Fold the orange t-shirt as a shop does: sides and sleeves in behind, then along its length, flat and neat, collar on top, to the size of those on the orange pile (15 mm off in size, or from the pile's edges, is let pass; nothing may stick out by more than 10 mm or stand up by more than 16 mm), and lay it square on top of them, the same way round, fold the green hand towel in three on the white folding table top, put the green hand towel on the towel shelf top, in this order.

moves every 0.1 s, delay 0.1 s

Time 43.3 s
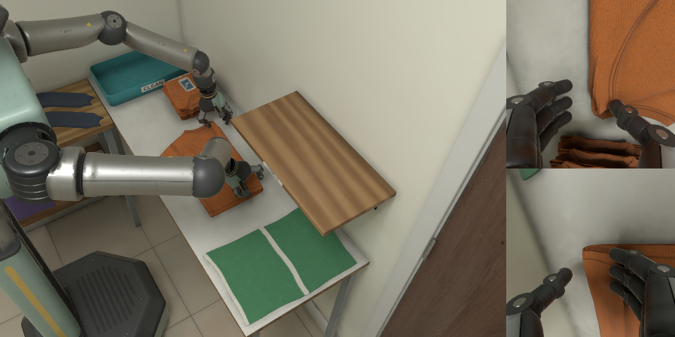C552 R504836492544586527421551466047t500467645i523531647m500532647r477531646e475724414 L473837566512599507410514459047t500533645i523469646m500469647r477468647e400726555

R489480493498500503500m500501500 L494480496
R487480492497500504500 L494478494
R486481492496500505500 L492480493499500501500
R483481491496500507500 L491480491498500502500
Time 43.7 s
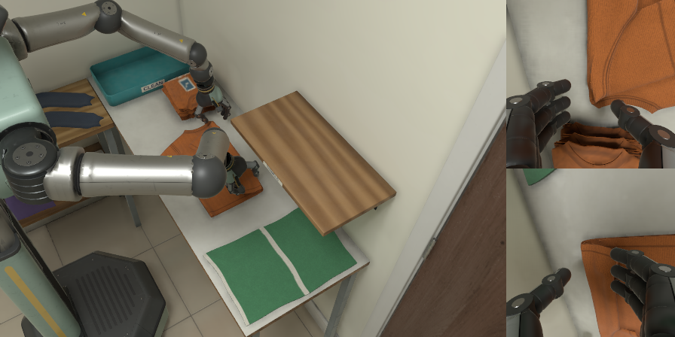C552 R499828489540588524419546465049t500466645i523533647m500533647r477533646e476719410 L471829564512599508410514460050t500535644i523467646m500467646r477467647e398720560

R482481490495500508500 L489481489498500502500
R480482490494500509500 L486481486498500502500
R479482490494500509500 L483480484498500503500
R477483490494501509500 L480482481498500503500
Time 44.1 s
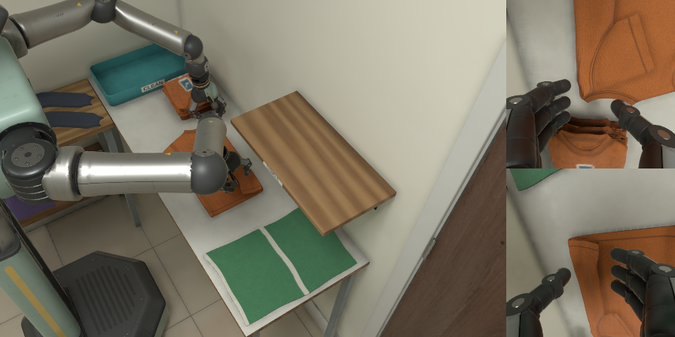C552 R491820485528594517414533462049t500466645i523533647m500533647r477533646e477713408 L466820559509599505409510459050t500535644i523467646m500467646r477467647e395714564

R477484490494501509500e501487505 L479483479498500503500
R476485491495500509500 L477485478499500503500
R477487491495500508500 L477487477499500503500
R477491491495500508500 L475490476498500503500
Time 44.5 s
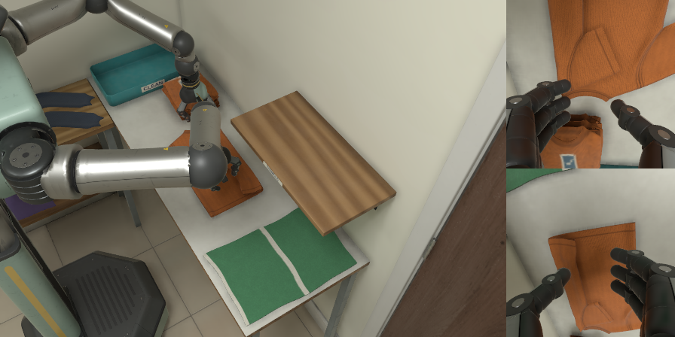C552 R481813481516598510410519460050t500466645i523533647m500533647r477533646e477708408 L457814550505600503409506459050t500535644i523467646m500467646r477467647e390709569

R478492493495500508500 L475491475498500502500
R479494493495500507500 L476494477498500502500e495495504
R480495494496500506500 L478496479499500502500
R483497494497500505500 L481497482499500502500
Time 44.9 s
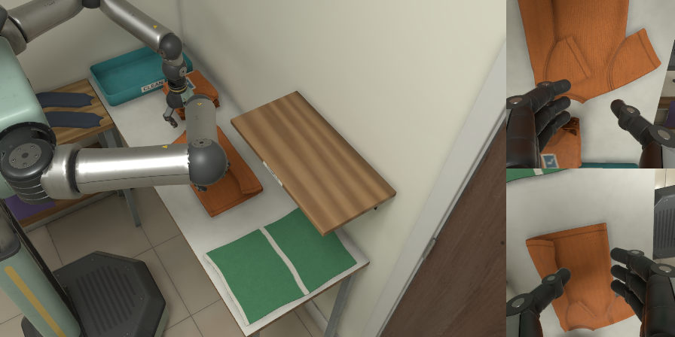C552 R472811478505600503409506459050t500466645i523533647m500533647r477533646e477706409 L446811540502600501409502459050t500535644i523467646m500467646r477467647e387707572

R486498495497500504500 L483498484499500502500
R492500497 L490499491
R497500499
R499500500500500501500
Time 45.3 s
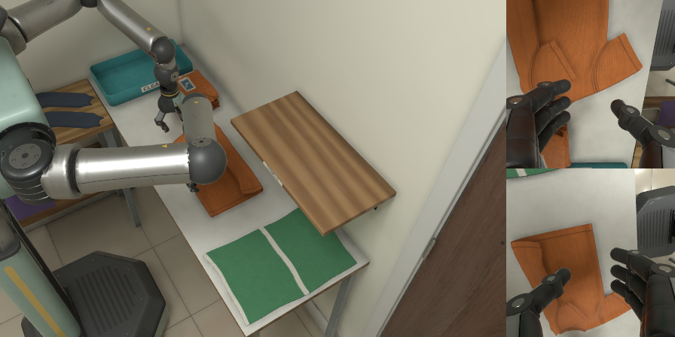C552 R467810476501600500409501459050t500466645i523533647m500533647r477533646e477706410 L441810535500600500409500459050t500535644i523467646m500467646r477467647e386706573

hold
R499499499 L499499499
hold
hold
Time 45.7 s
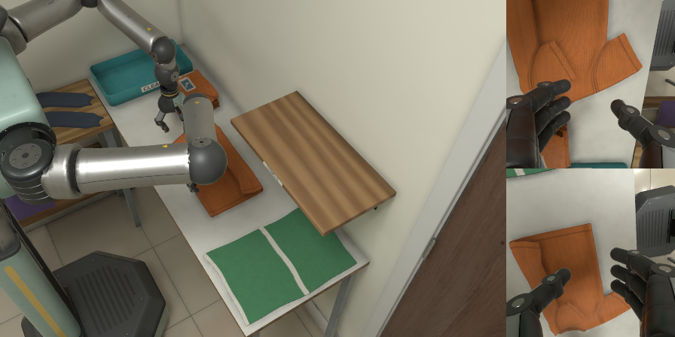C552 R467810476500600500409500459050t500466645i523533647m500533647r477533646e477706410 L441810535500600500409500459050t500535644i523467646m500467646r477467647e386706573

R500499503500499499500t500503500i500496500m500497500r500497500 L501500501t500497500i500503500m500503500r500504500
R502500506501499498500t500507500i500493500m500493500r500494500 L503501503t500494500i500507500m500507500r500507500
R503500509t500510500i500490500m500490500r500491500 L505502505500499500500t500490500i500510500m500510500r500510500
R504500511501500498500t500511500i500489500m500489500r500489500 L507502506t500489500i500511500m500511500r500511500
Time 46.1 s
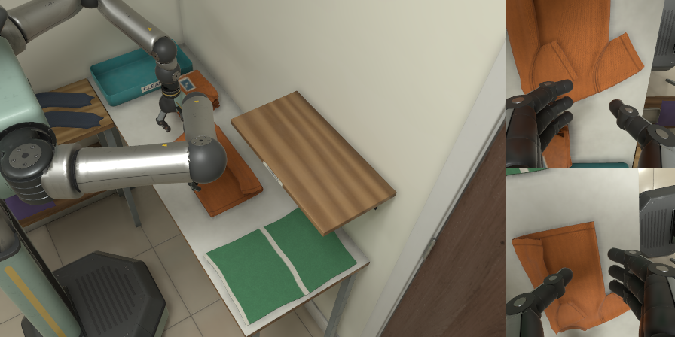C552 R468810478501600501409502458042t500469645i523528647m500529647r477529646e477706411 L442811536500600500409500459042t500531645i523472646m500471647r477472647e386707573

R505501513502499497500t500512500i500489500m500488500r500489500 L508502507500499499500t500489500i500511500m500511500r500512500
R505502515502499496500t500507500i500495500m500495500r500490500 L508503508t500490500i500505500m500505500r500506500
R506502516502499495500t500505500i500495500m500495500r500496500 L509505509501499499500t500496500i500505500m500505500r500505500
R507503517503499495500t500501500i500499500m500499500r500501500 L510506509501499499500t500496500i500504500m500504500
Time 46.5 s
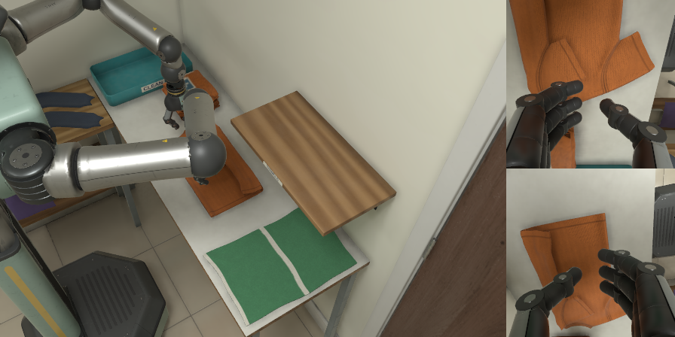C552 R470811483505600503410506458020t500480645i523518647m500518647r477518646e476707415 L445812538501600500409500458021t500521645i523482647m500482647r477482647e387708572

R508504518503499495500t500506498i500496499m500496499r500499499 L511506509501498499500t500496499i500503499m500503499r500504499
R508505519503498495500t500501500i500498500m500498500r500499500e497501517 L511507510t500499500i500501500m500501500r500501500
R509506520503498495500t500502499i500498499r500499500 L511508510500499499500t500499500i500501500m500501500r500502500
R509507521503498495500t500507498i500496499m500496499r500496500 L512508511501498498500t500493498i500504499m500504499r500504499
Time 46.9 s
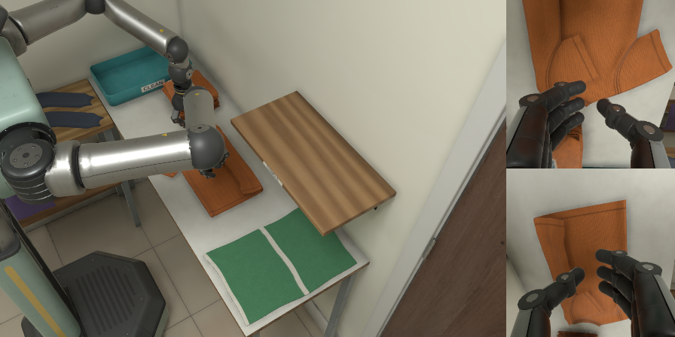C552 R475814493513599507412515456014t500484644i523515646m500515646r477516646e475708421 L451816543501600501410502456014t500517644i523485646m500485646r477485647e389710570

R509509520503499494500t500500501i500500501m500499500r500499501 L511509511t500500501i500501500m500501500r500499500
R509509519504499494500t500502500i500499500m500498500r500499500 L510510510501499499500t500501501i500499500r500499500
R509509519504498494500t500497501i500502500m500502500 L510510509501498499500i500498501
R510510518503498494500t500498501i500501500m500501500 L510510508501498498500r500499500e507506492
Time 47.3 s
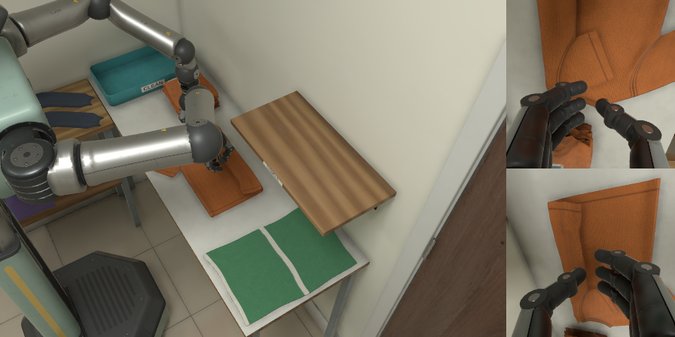C552 R480818502521597512414524455010t500486644i523513646m500513646r477515646e474711428 L457820548503600502412504453012t500516645i523486646m500486646r477486646e392713567

R509511518503498495500 L509511508
R510511518503499496500r500500501 L509511510500498499500
R510512518502499496500 L508512508500498499500
R510514517501499497500 L507512508501499498500
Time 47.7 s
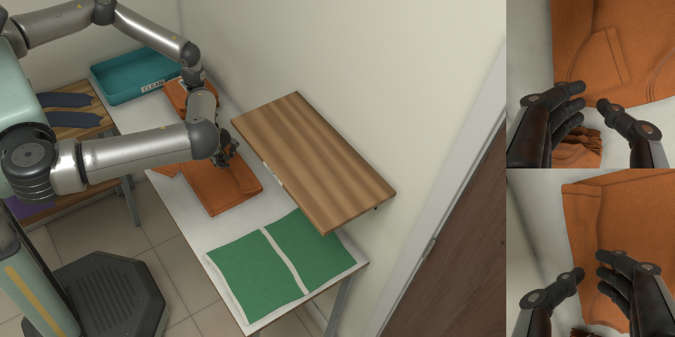C552 R485823510527595516417531454013t500484645i523514646m500514646r477515647e472715434 L461825552504600502413505451012t500516645i523485647m500486646r477485646e394716564

R509514516501499497500 L506513507501499498500
R508515515502499498500 L506512507
R508515513502499498500 L504512505501499499500
R507515509501499498500 L503512504
